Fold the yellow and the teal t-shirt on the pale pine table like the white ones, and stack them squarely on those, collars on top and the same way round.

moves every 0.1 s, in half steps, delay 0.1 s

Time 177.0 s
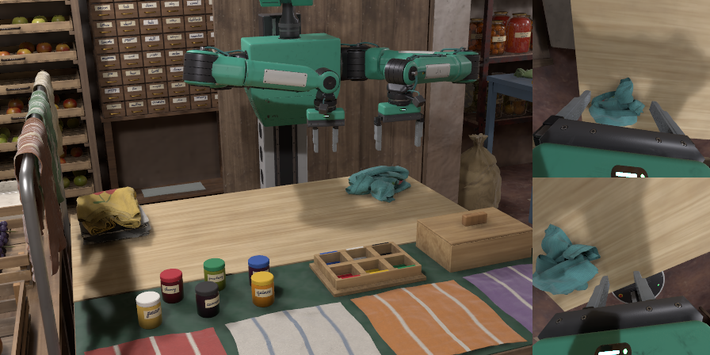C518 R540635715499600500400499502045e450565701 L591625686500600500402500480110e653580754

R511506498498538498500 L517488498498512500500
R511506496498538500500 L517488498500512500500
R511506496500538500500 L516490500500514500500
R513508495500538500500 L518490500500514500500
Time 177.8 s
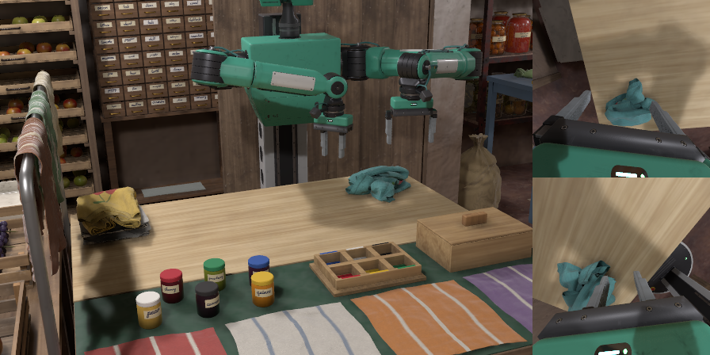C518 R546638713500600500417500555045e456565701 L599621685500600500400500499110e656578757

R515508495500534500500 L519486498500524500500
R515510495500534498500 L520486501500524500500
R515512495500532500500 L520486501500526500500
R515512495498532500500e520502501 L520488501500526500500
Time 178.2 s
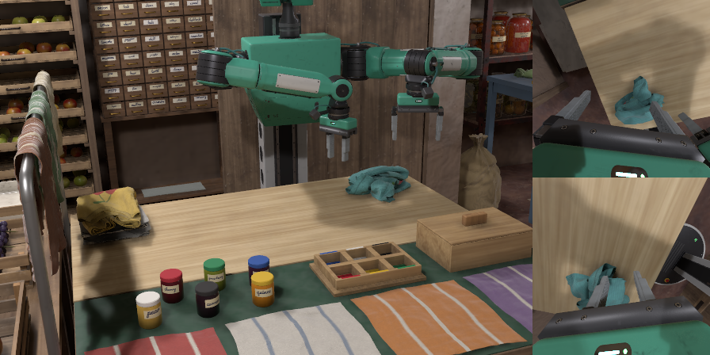C518 R550641711500600500435500576045e461567701 L604619685499600500402499519110e658577759

R515512495498532500500e520502501 L518488500500524500500
R513512495500534500500e516506500 L516488500500524500500
R511514496500532500500e515510499 L512490501500524500500
R509516498500530500500e515510499 L508492500500522498500
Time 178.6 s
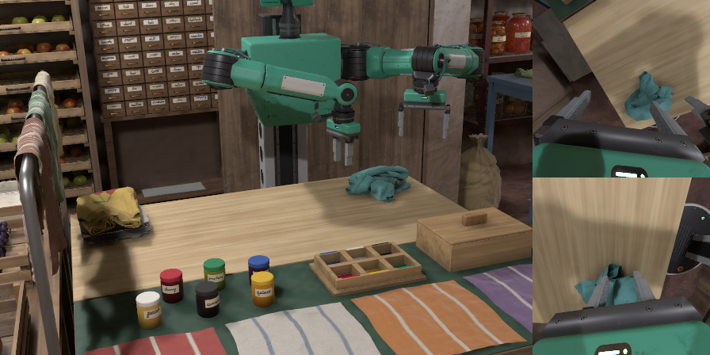C518 R553644710500600500456500590045e465567701 L608617684499600500407499536110e659577761

R509516498498528500500 L506494501498520498500
R506516499498526500500 L502494502498518500500
R504518501500520498500 L500498502500512500500
R504520501500512498500
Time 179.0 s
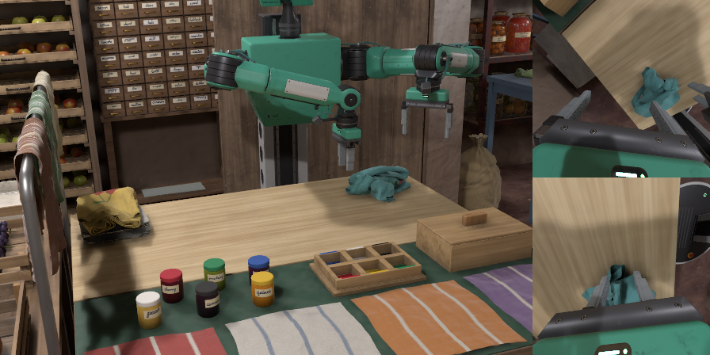C518 R555648709500600499474500597045e467569701 L610616684500600500413500549110e659577761

R502524500500508500500
R502526500500506500500
R502526500500506500500
R500522502498506500500
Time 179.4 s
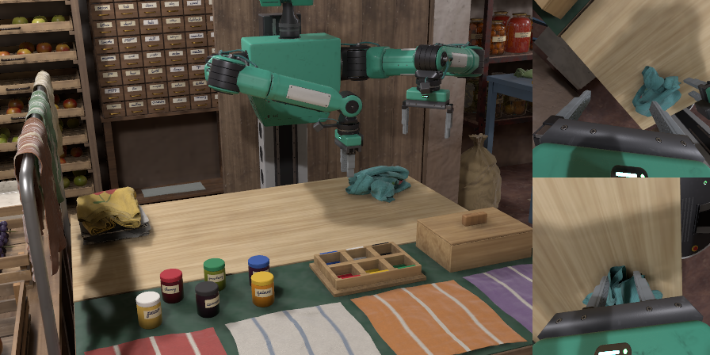C518 R556652709500600500479500598045e468571701 L610616684500600500413500550110e659577761

R500514502 L497496503
R500504502500502500500
hold
R498498502
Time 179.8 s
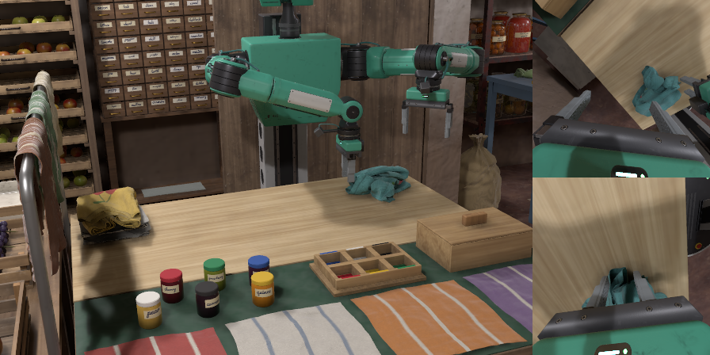C518 R557656709500600500482500598045e469573701 L610616684500600500413500550110e659577761

hold
hold
L496498501
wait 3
R498504502
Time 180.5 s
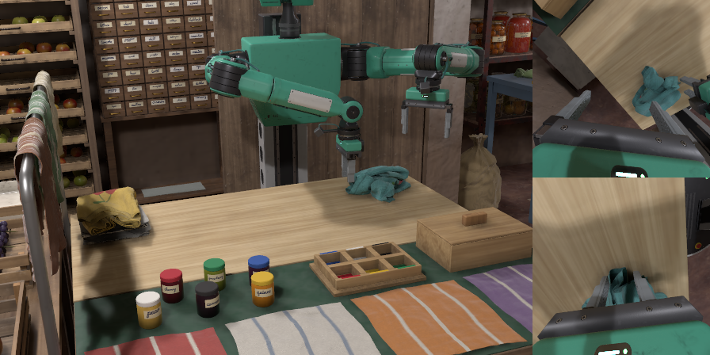C518 R556656709500600500483500598045e469573701 L609616684500600500413500550110e659577761

R500512502
R500522500
R502528498
R502532498500500498500
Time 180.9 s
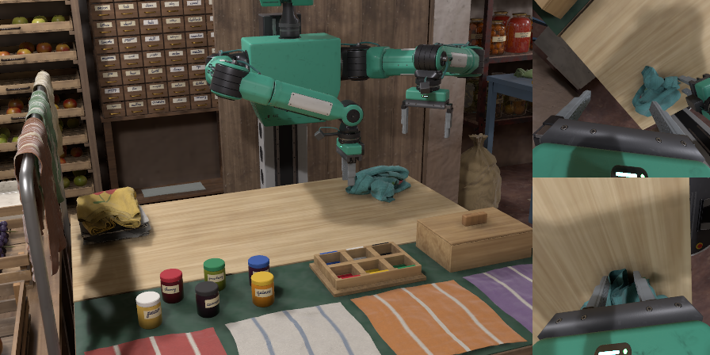C518 R557659709500600500483500598045e470575701 L609616684500600500413500550110e659577761

R502530500
R500524500
R500516500
R500508502
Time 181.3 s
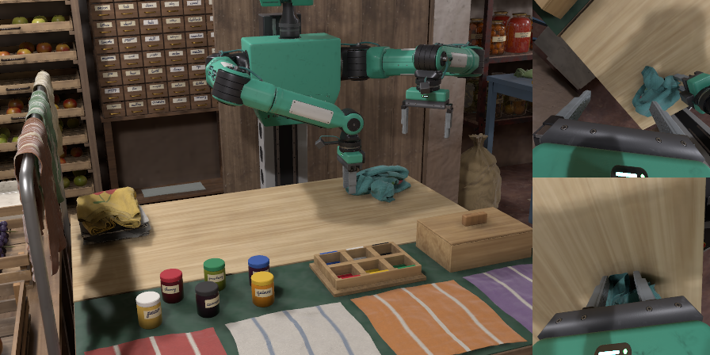C518 R558666708500600500483500598045e471579700 L609616684500600500413500550110e659577761

hold
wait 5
R498500502
R498502502
R498504502
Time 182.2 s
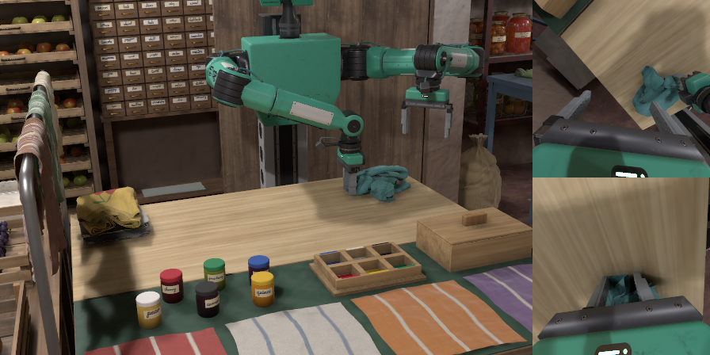C518 R558666708500600500483500598045e471580700 L609616684500600500413500550110e659577761

hold
R498502502
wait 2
R498502502500500500490
R498502502500500500490
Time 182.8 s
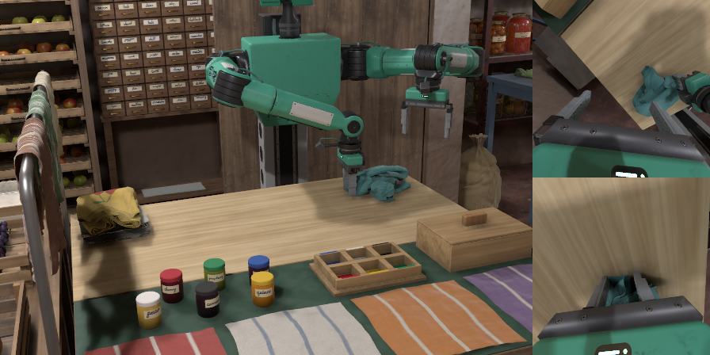C518 R558667708500600500483500598045e471580700 L609616684500600500413500550110e659577761

R498502502500500500490
R498500502500500500490
R497502503500500500490
R499502504502498500490
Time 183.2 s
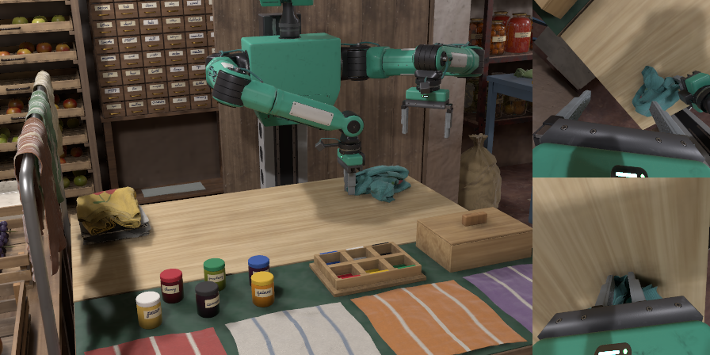C518 R558667708501600499483501599021e471580700 L609616684500600500413500550110e659577761

R499500504502498500490
R498502502500500500492
R498502502500500500494
hold
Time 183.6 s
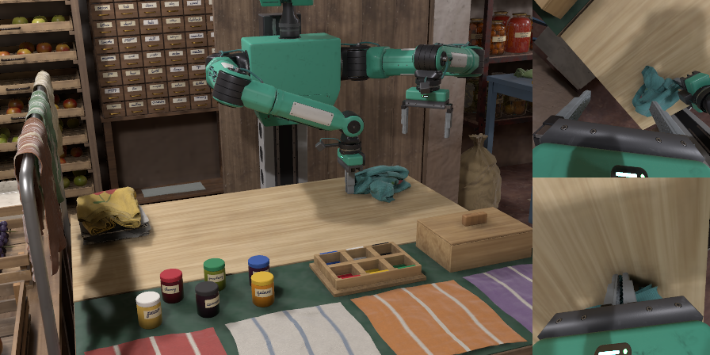C518 R558667708501600500482500598004e471580700 L609616684500600500413500550110e659577761

hold
hold
hold
R498500502
hold
R498502502
hold
hold
hold
hold
hold
hold
hold
hold
hold
hold
hold
R498500502
hold
R498502502
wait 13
R498500502
hold
R498502502
hold
hold
hold
hold
hold
hold
hold
hold
hold
hold
hold
hold
R498500502
hold
R498502502
hold
hold
R496488501
R494474501
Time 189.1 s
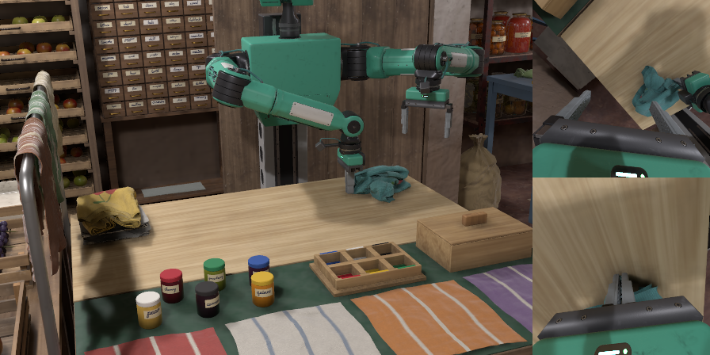C518 R558666708500600500482500598004e471580700 L609616684500600500413500550110e659577761

R494462501
R491456502
R492446500
R490440498500502500500
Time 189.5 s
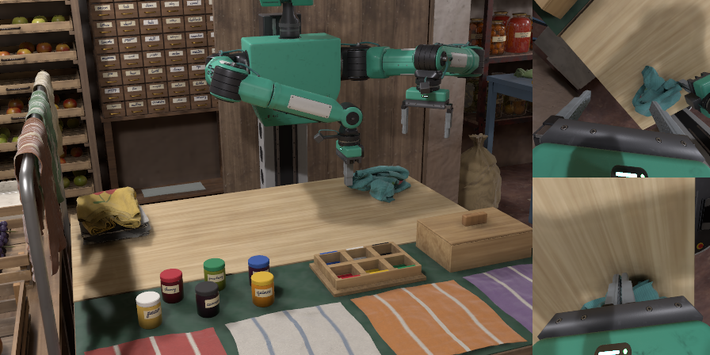C518 R556657708501600500482500598004e468575700 L609616684500600500413500550110e659577761

R488436499
R488430499
R486428497500500502500
R487426495
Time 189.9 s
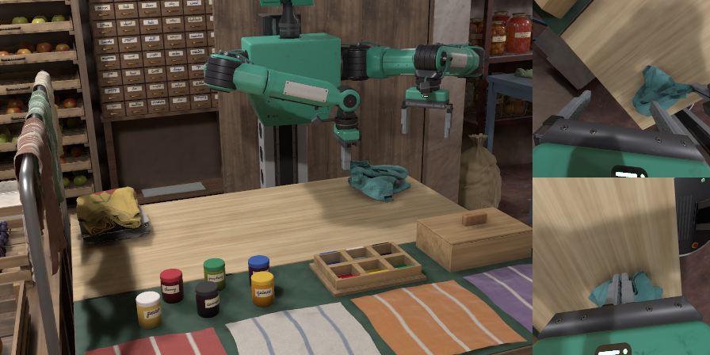C518 R554645708500600500483500599004e465569701 L609616684500600500413500550110e659577761

R487426493
R485426493
R486428491e482462508
R486430489
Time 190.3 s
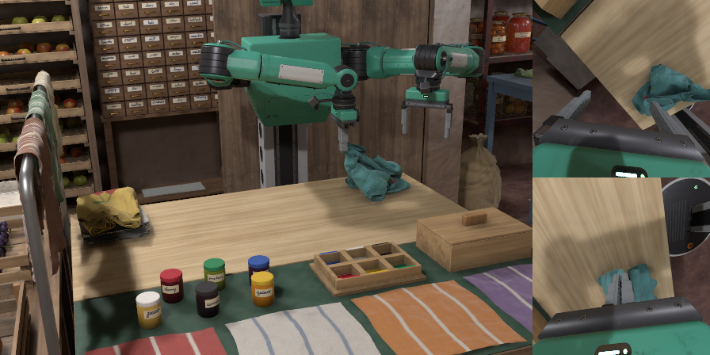C518 R551628705500600500483500598004e460559702 L609616684500600500413500550110e659577761

R488434489
R488440489
R488446489
R490452491
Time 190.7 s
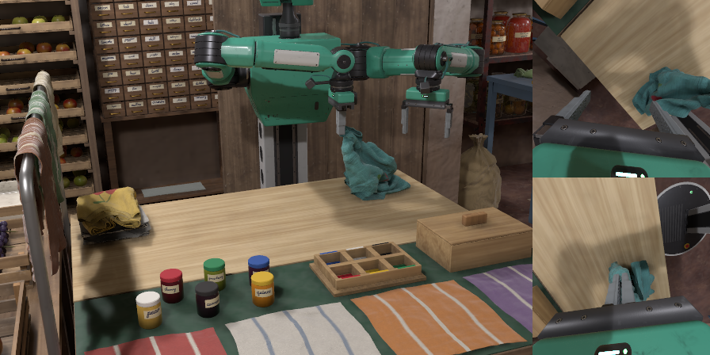C518 R550617703500600500483500598004e458554704 L609616684500600500413500550110e659577761

R489460493
R491468494
R495482497
R498492500
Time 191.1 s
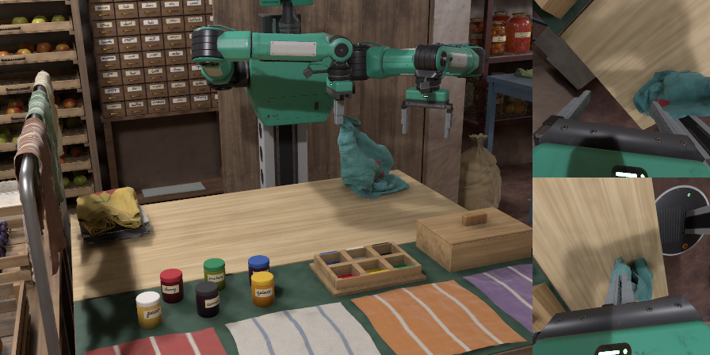C518 R548609701500600500483500598004e456551705 L609616684500600500413500550110e659577761

R498498502
hold
hold
hold
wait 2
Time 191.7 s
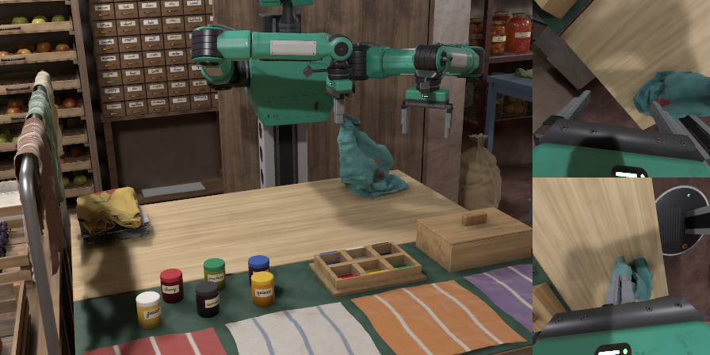C518 R548609701500600500483500598004e456550705 L609616684500600500413500550110e659577761

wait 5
R496496501
R496492501
R497490503e500490500 Le498496498
R497486503e502484500
R498484502e502486498 L497500503e498492498
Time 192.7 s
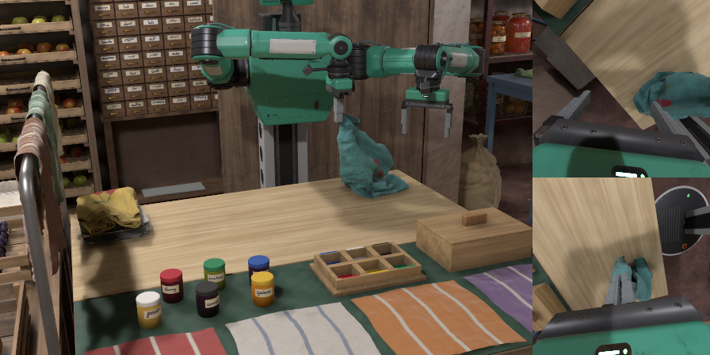C518 R548607701500600500483500598004e456548705 L609616684500600500413500550110e659576761

R498482502e500488498 Le498494498
R498478502e500484498 Le498490498
R498474502e502480498 Le498488498
R498472502e502478498 Le498488498
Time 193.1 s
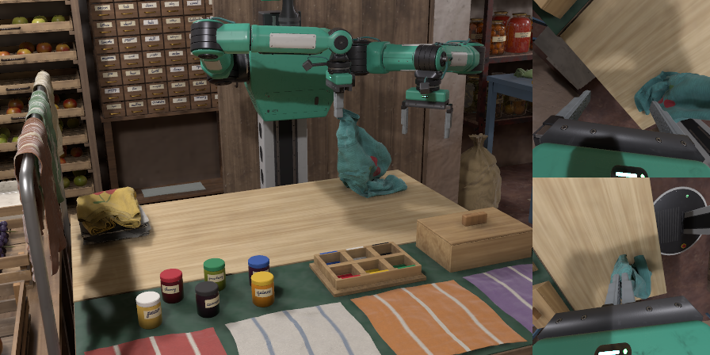C518 R548603701500600500483500598004e456544705 L609616684500600500413500550110e659573761

R498470502e502476498 Le498486498
R497470503e502474498 Le498484498
R497466503e502470498 Le498484498
R498464502e502468498 Le498482498
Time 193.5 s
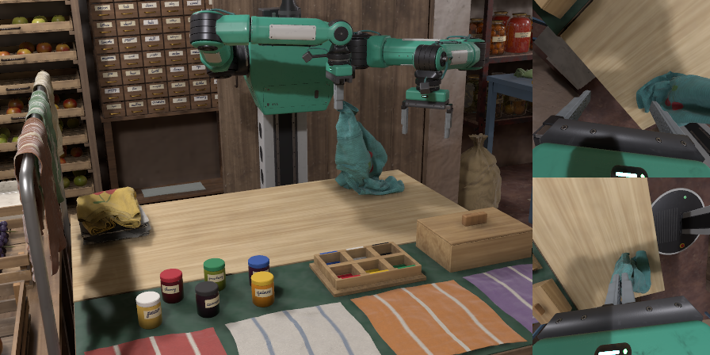C518 R548597701500600500483500598004e456538705 L609616684500600501413500550110e659570762

R498460502e502466498 Le498480498
R498460502e502464498 Le498478498
R498458502e502464498 Le498478498
R498456502e502462498 Le498476498
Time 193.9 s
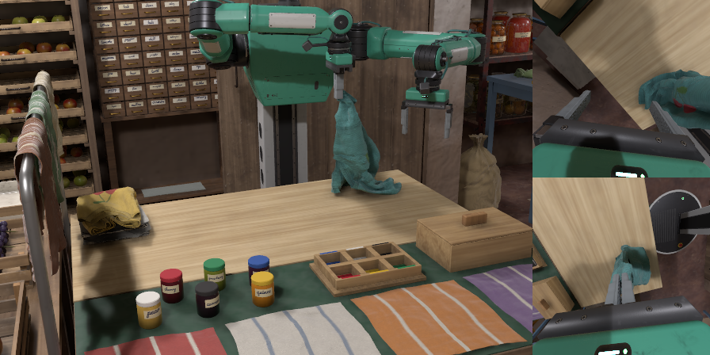C518 R548588701500600500483500598004e456529705 L609616684500600500413500550110e660565762

R497456503e500460498 Le498478498
R497454503e500458498 Le497476497
R498452502e502458498 L497498503e497474497
R498452502e502458500 Le497476497
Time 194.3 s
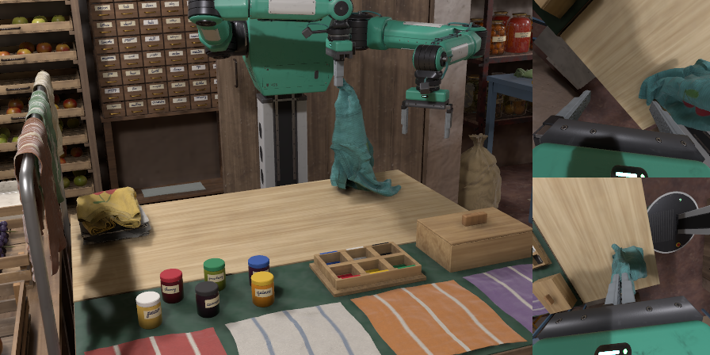C518 R548579701500600500483500598004e456520705 L609616684500600500413500550110e660559762

R498450502e502460500 Le497478497
R498450502e500460500 Le495480497
R498448502e500458500 Le495478497
R497452503e500460500 Le495478497
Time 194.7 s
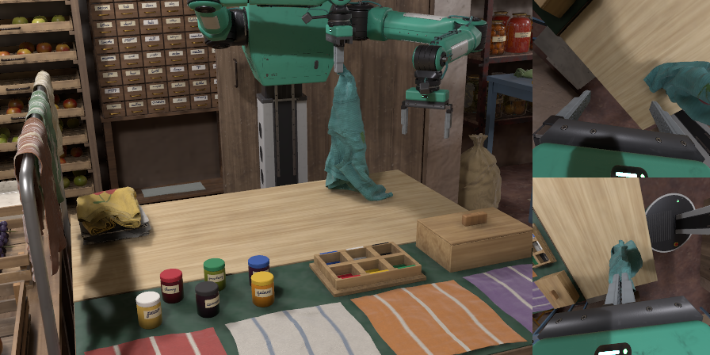C518 R548569701500600500483500598004e456511705 L609616684500600500413500550110e659554762

R497458503e500464498 Le495478497
R497456503e502462498 Le495476497
R498456502e502460498 Le493476496
R498454502e502460498 Le493478496
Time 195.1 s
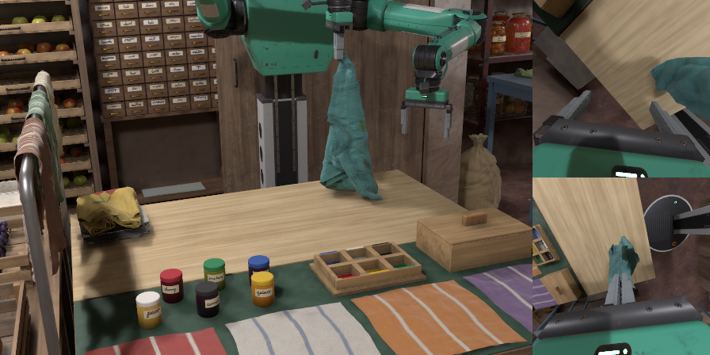C518 R548560701500600500483500598004e456502705 L609616684500600500413500550110e659549762

R498456502e500460498 Le493476496
R497454503e500460498 Le493476496
R497454503e500460498 Le493476496
R498454502e500460498 L497498503e491476494
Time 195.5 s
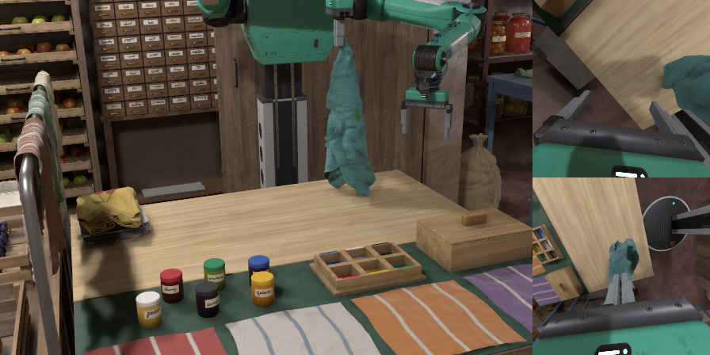C518 R548550701500600500483500598004e456492705 L609616684500600500413500550110e658544761

R496456501e500460498 Le491476494
R495458503e500460498 Le491476494
R497458503e502462498 Le489478493
R498460502e502462498 L498496502e489478493
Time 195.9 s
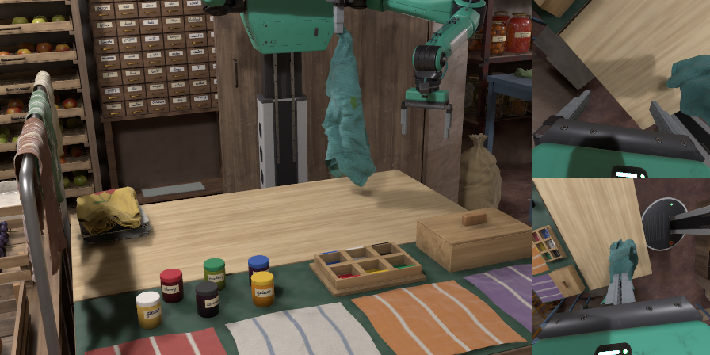C518 R548542701500600500483500598004e456483705 L609616684500600500413500550110e656538761

R498462502e502464498 Le489478493
R498464502e500466498 Le489480495
R497466503e500472498 Le491484496
R497470503e500476498 Le491486496
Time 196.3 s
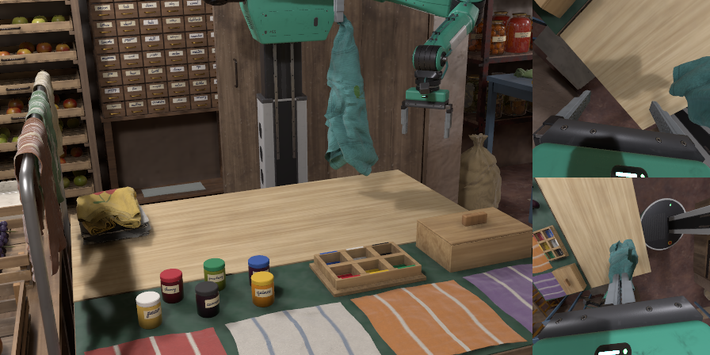C518 R548534701500600500483500598004e456475705 L609616684500600500413500550110e655534760

R497472503e500478498 L497496503e491488494
R498474502e500480498 Le491488494
R498476502e500482498 Le491490494
R496480501e500486498
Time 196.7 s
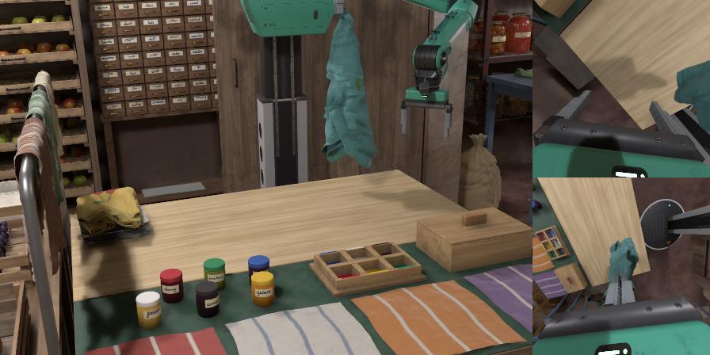C518 R548530701500600500483500598004e456472705 L609616684500600501413500550110e654532760

R495482503e500486500
R497486503e502494498 L498496502
R497488503e502496498
R498492502e502498498
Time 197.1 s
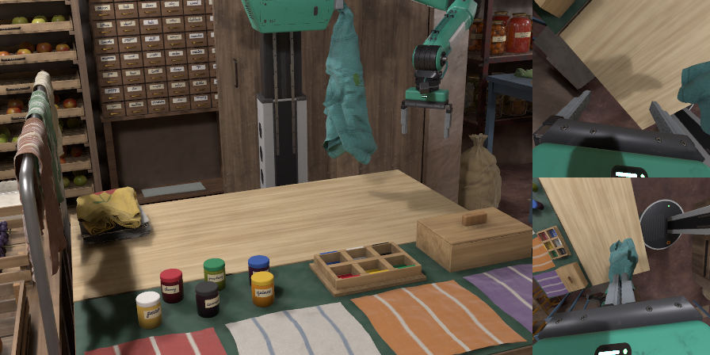C518 R548527701500600500483500598004e456468705 L609616684500600500413500550110e653530760

R498494502
hold
hold
hold
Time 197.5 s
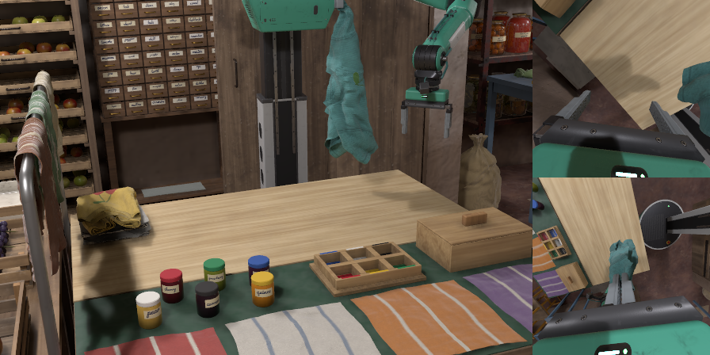C518 R548527701500600500483500598004e456468705 L609616684500600500413500550110e653530760

hold
hold
hold
hold
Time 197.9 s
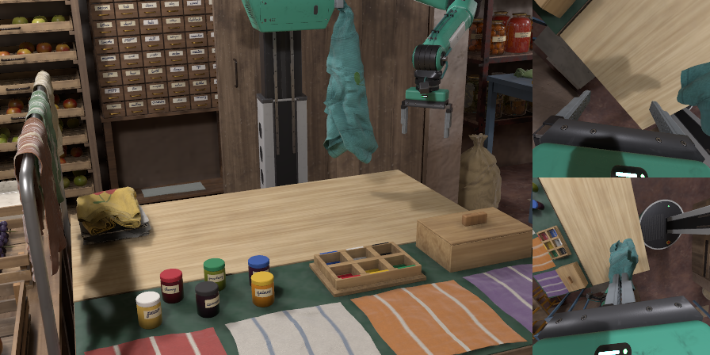C518 R548526701500600500483500598004e456467705 L609616684500600500413500550110e653530760

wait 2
R497508495 L496498501500502500500
R499522487 L494500499500506500500
R498530481500498498500 L492500498500508500500
R499534479 L490500498500508500500
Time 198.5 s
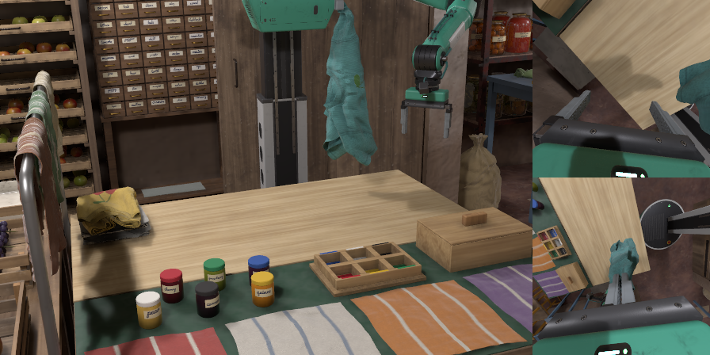C518 R548529700500600500483500598004e456469705 L609616684500600500414500551110e653530760

R497534479500498500500 L490500498498508500500
R496536481 L490502500498510500500
R496540481500498500500 L488502499500510500500
R494542480 L488502497500510500500
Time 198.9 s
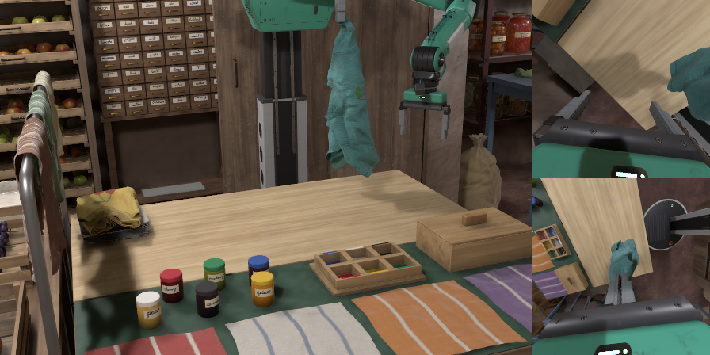C518 R548538694500600500481500598004e457475703 L607617683500600500418500558110e651530758

R492544480498498498500 L486502497500510500500
R491544484498496498500 L486504499500512500500
R486546491 L484504500500512500500
R481546492500498500500 L484504500498512500500
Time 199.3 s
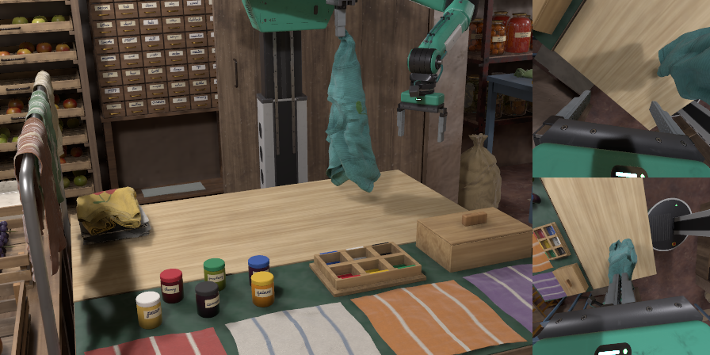C518 R548546690500600500479500598004e456480702 L605618682500600500422500563110e650531757

R471548491500498500500 L484504500498512500500
R461548491500498500500 L482506500500514500500
R451550489500496500500e466524498 L480506499500514500500
R445550488e463522500 L478506499500514500500
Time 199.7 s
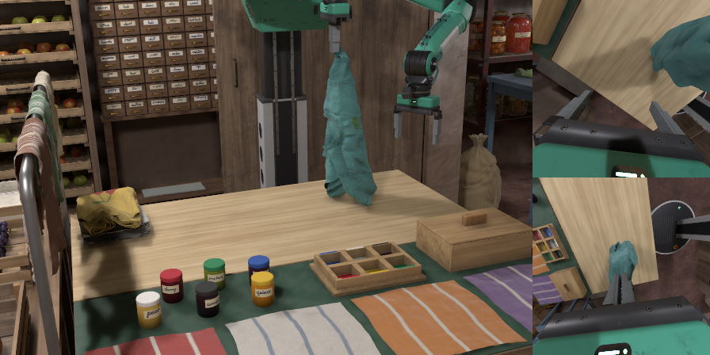C518 R543557688500600500478500597004e452485701 L602619682500600500429500570110e648532756

R441548489 L478506499500514500500
R435548489500498500500 L478508499500514500500
R433548489500496500500 L480508499500514500500
R435546489500496500500 L480508499500514500500
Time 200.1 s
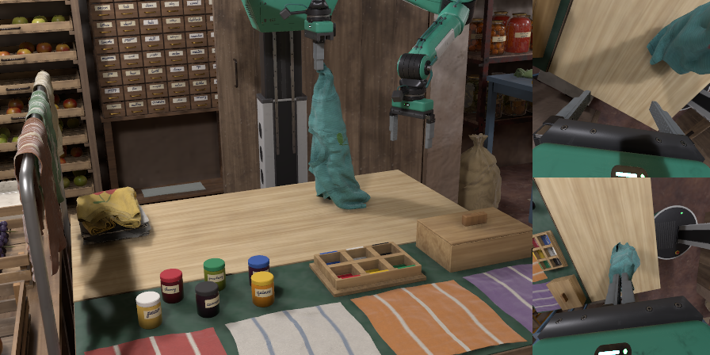C518 R529569684500600500476500597004e440491701 L597622681499600500437500578110e645534753

R439546490 L480508499500514500500
R441542491500498500500 L482508500500514500500
R441542491 L482506500498514500500e483502486
R443540491 L482506500498512500500e481500483
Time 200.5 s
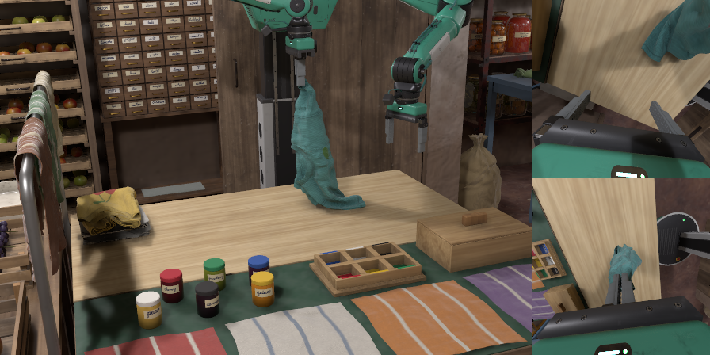C518 R516579682500600500474500596004e430496703 L593624680499600500446499584110e642535751

R441540491500498500500 L482506498500512500500
R441538491 L482508500500512500500
R443534491 L483508502500512500500
R445532491 L483508502500512500500
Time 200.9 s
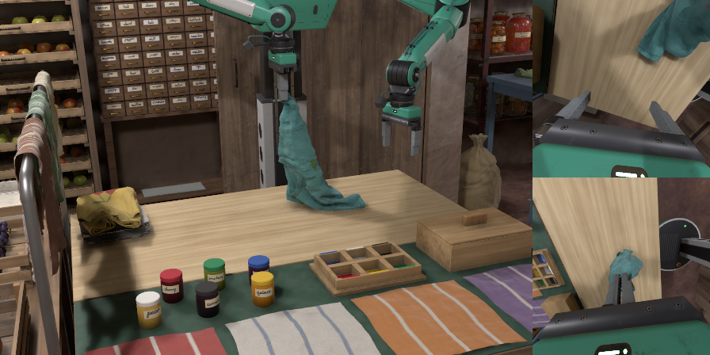C518 R506587679500600500473500596004e423499705 L590626680500600500452500588110e640535750

R446532492500498500500e471510512 L485506501500510500500
R448530492 L485506501500510500500
R450526493 L485506503500510500500
R450524493 L487506503500510500500
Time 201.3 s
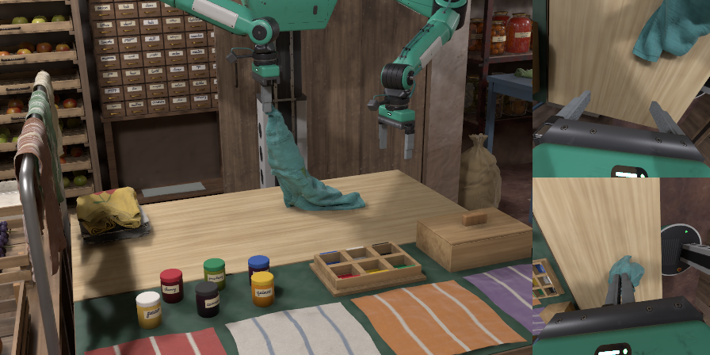C518 R493595677500600501472500596004e414503709 L586628680500600500460500592110e637536748

R452522493500498500500 L487506501498508500500
R458522495 L489504502498508500500
R460520495 L489504504500508500500
R462516495 L491504502500508500500
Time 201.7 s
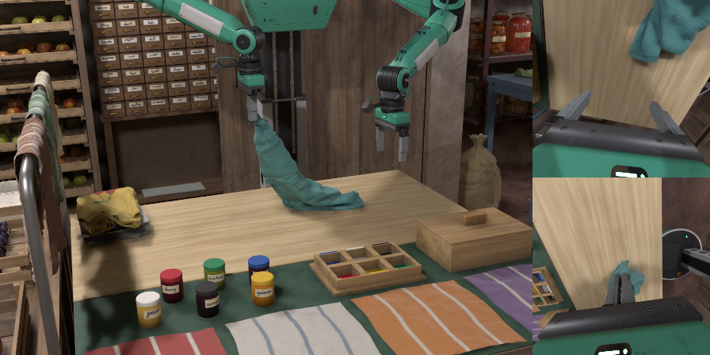C518 R483600675500600501471499596004e408505712 L584629679500600500466500594110e636537747

R466514496 L491504502500506500500
R472512498 L493504503500506500500
R482506500 L495502503
hold
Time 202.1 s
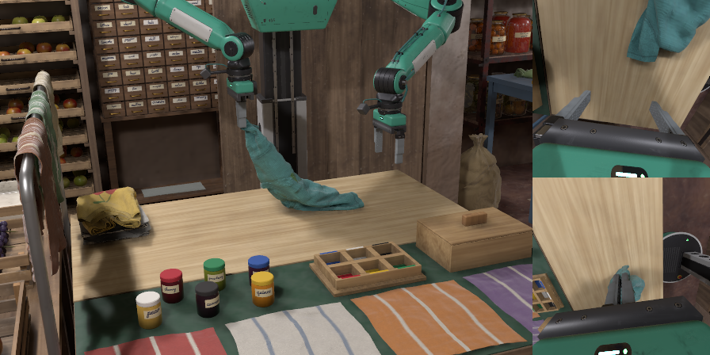C518 R477603674500600501471499596004e405506714 L582630679500600500470500596110e635538747

hold
hold
hold
hold
